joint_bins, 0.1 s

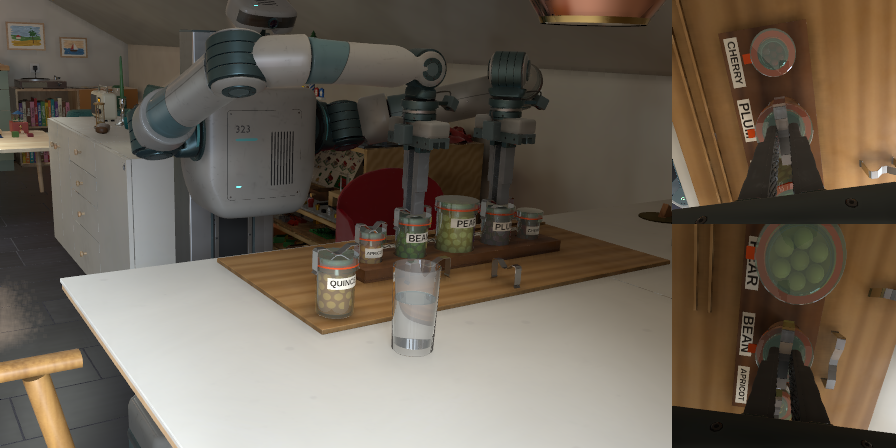R joints 113 1 -95 84 -67 88 -9, 553 113 876, 0 -1 -100, 100 1 0, 13. L joints 114 55 -98 107 106 -98 -37, 551 332 876, 0 0 -100, 100 1 0, 13. Torso joints 461. Base. Camera 1633 -708 1171, -83 50 -24, 51 86 3

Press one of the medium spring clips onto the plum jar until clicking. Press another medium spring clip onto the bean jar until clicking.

126 128 127 128 127 127 128 1 127 128 127 128 127 130 128 0 128 128 128 128
